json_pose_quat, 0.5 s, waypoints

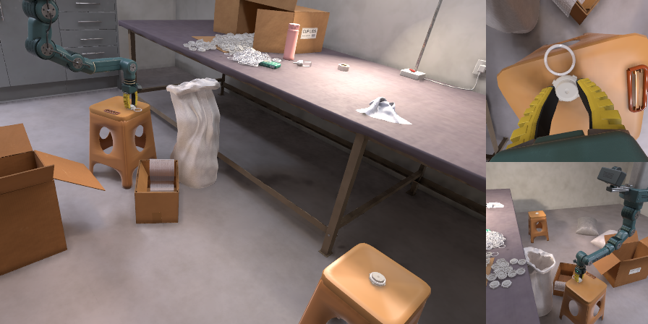R 401 49 461, 0 0 -100, -90 -43 0, 34. Base. Camera -421 -1740 1243, 61 61 -50, 75 -66 11
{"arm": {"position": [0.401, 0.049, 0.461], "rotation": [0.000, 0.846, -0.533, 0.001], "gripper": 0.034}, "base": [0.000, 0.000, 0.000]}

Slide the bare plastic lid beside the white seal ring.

{"arm": {"position": [0.401, 0.043, 0.459], "rotation": [0.001, 0.846, -0.533, 0.002], "gripper": 0.031}}
